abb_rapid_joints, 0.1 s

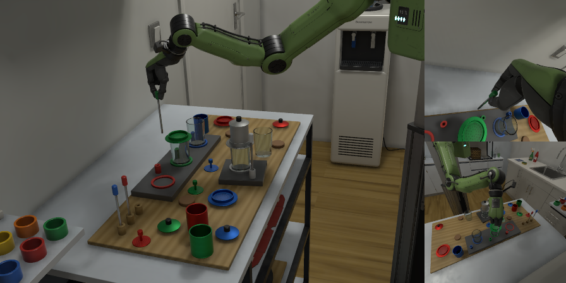R joints 33 36 83 -97 64, 563 -501 237, 10 2 -99, 22 -97 0, 2, tips 15 34 124, 16 58 125, 7 44 68, -10 41 61. Torso joints 845. Base. Camera 1030 789 709, -40 -81 -42, -88 47 -6
MoveAbsJ [32.9,35.9,82.7,-97.3,64.0], vmax, fine, tool0;
g_MoveTo 2.1;
Set_thumb [14.8,33.7,124.1];
Set_index [16.0,57.6,125.4];
Set_middle [6.5,44.0,68.3];
Set_ring [-9.7,41.1,60.6];
Set_torso [845.0];
Set_base [0.0,0.0,0.0];

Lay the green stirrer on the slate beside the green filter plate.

MoveAbsJ [29.2,37.7,86.3,-101.6,71.0], vmax, fine, tool0;
g_MoveTo 0.0;
Set_thumb [16.0,38.9,122.5];
Set_index [16.7,52.7,124.0];
Set_middle [6.5,43.8,68.8];
Set_ring [-9.7,40.6,60.9];
Set_base [-0.3,0.0,0.0];
